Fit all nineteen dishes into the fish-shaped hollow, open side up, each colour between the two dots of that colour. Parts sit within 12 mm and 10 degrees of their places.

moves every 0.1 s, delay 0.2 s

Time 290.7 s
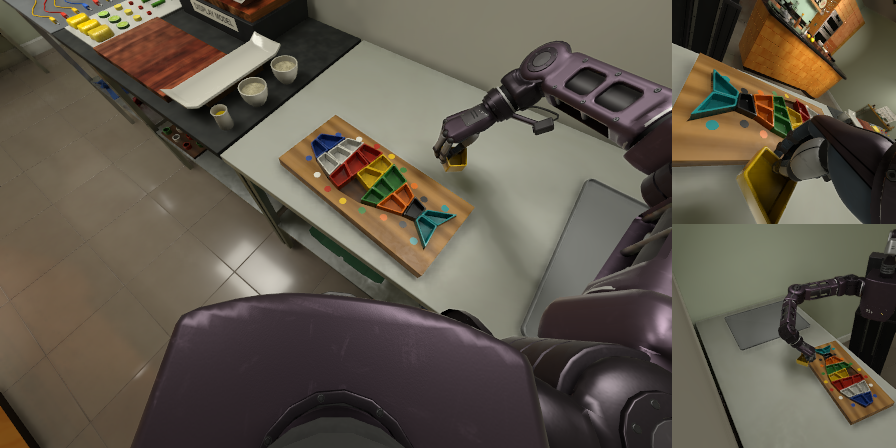C565 R554603344499600499403498475000t512535605i520546605m505545605r492535547l482535543e593547293

R448499489501479500500
R449499486501479500500
R449499483500479500500
R451500481500480500500
R454502480500481500500
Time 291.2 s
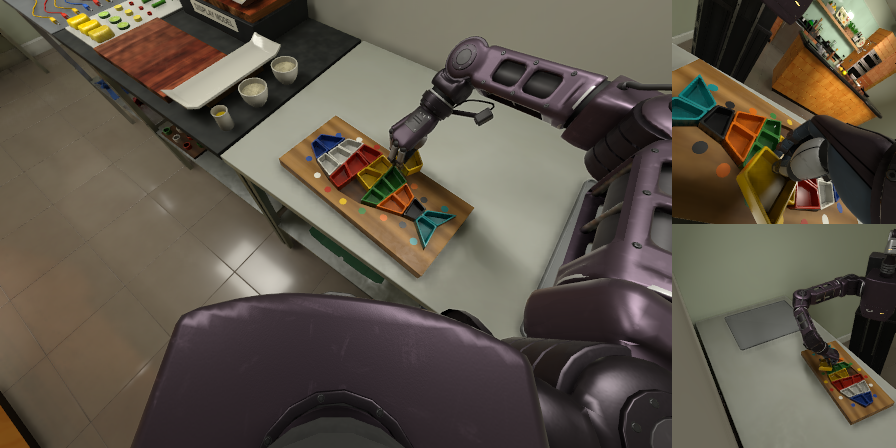C565 R529603339500600499418499442000t512535605i520546605m505545605r492535547l482535543e581549303

R459503480500483500500
R466504481500485500500
R473506483501488500500
R482507488501491500500
R488507492500494500500
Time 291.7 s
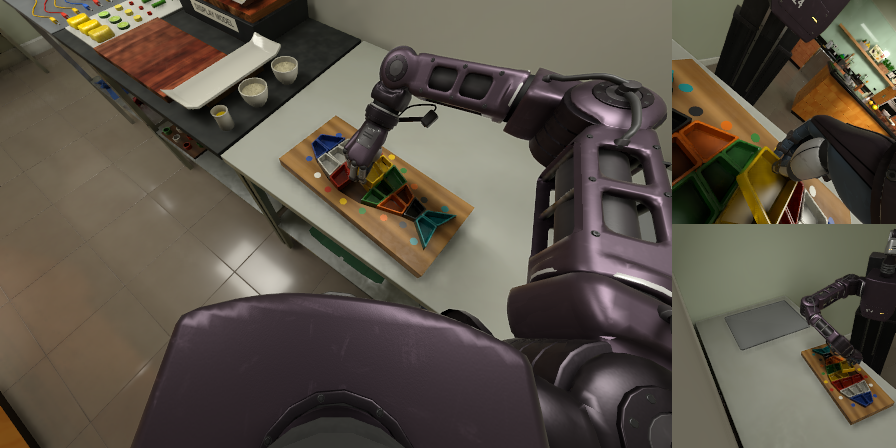C565 R508605330500600499440500420000t512535605i520546605m505545605r492535547l482535543e570551310

R494504496
hold
R499500499500500500500
hold
Rt500516494m500493497r499501499
hold
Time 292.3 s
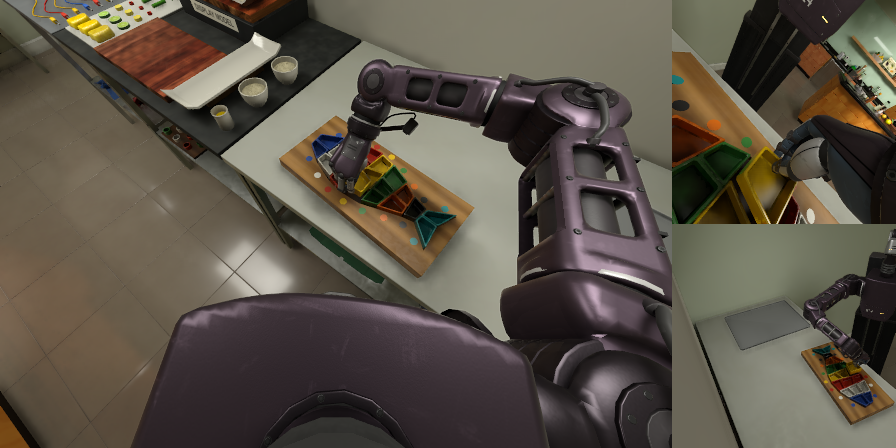C565 R504607327500600499446500416000t512535605i520546605m505545605r492535547l482535543e567553312

hold
R500500499
hold
hold
Re490463505
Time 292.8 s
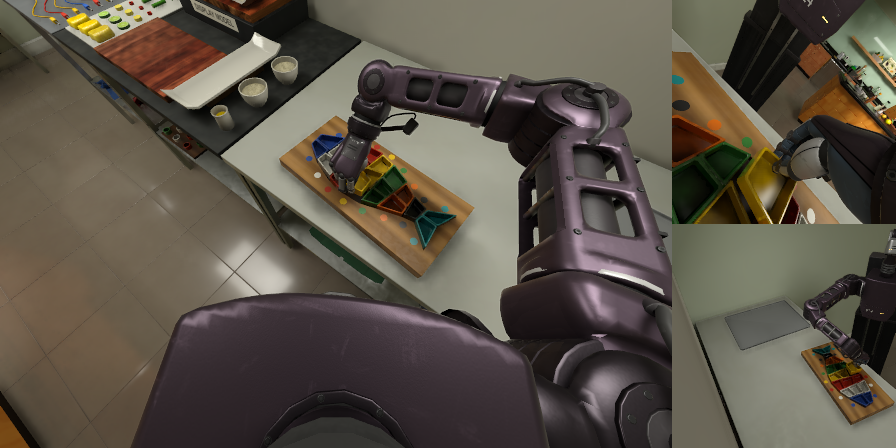C565 R505608327500600499446500416000t512535605i520546605m506546606r491536547l482535543e567553311

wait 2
R498501499501503500500
R498504498501506501500e505498498
R499507498501506501500e505497498
R499510499e501496500
R499511499e498500501
R498511499e496500502
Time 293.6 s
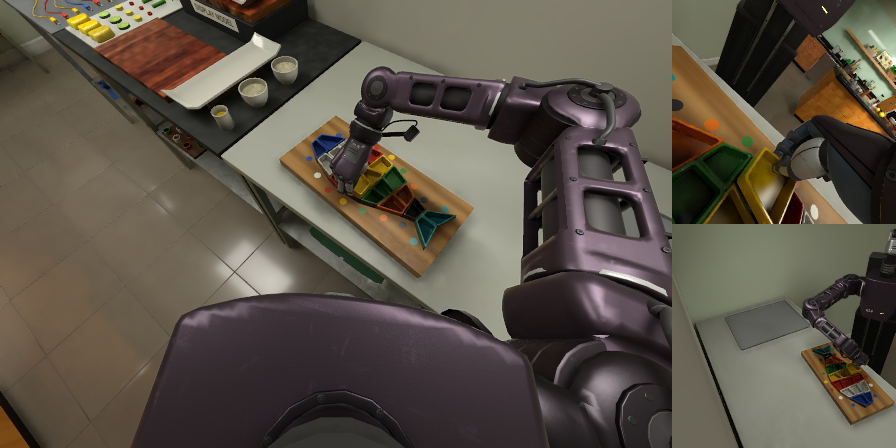C565 R504610327499600500440500420000t512535605i520546605m506546606r491536547l482535543e568552311

R498510499e496499502
R499508499t502516494i498494498m499492496e498498501
R499505500e498500501
R499503499e500501500
R499502499e500501500
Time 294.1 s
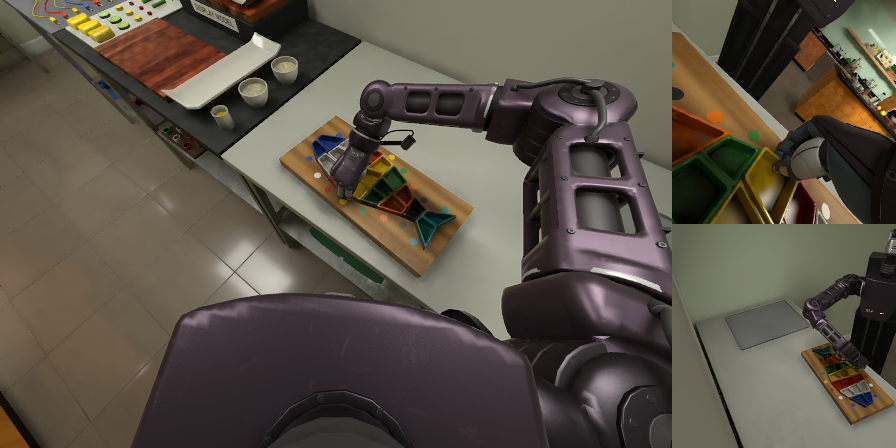C565 R504615327499600501440500420000t512535605i519546605m506546606r491536547l482535543e567552311

hold
hold
Rt501512495i500495498m499494497
Rt500504499i500498499m500498499
R499501499t500499500i500501500m500501500
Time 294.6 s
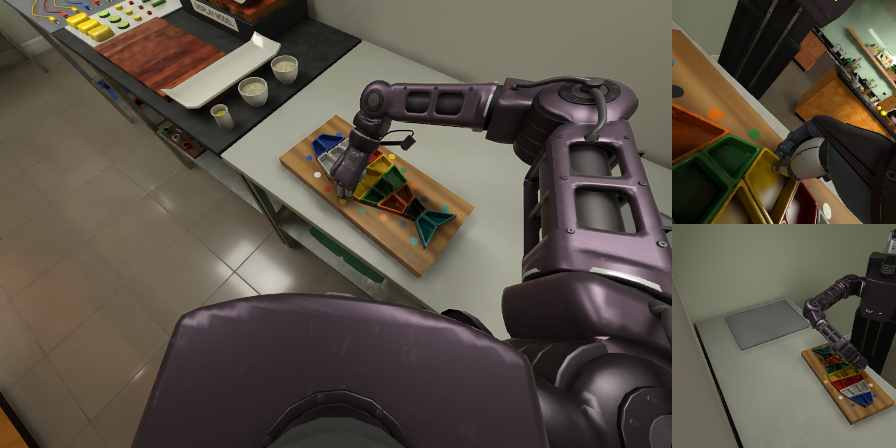C565 R504615327499600501440500420000t512535605i520546605m506546605r491536547l482535543e567551312

Rt500497500i499504500m500503500
Rt500496499i499506500m500506500
Rt500491499i500510500m500509500r500499503l500500502
Rt500493499i501510500m500509500l500499503
Rt500496500i501509501m499507501r500498506l501498505
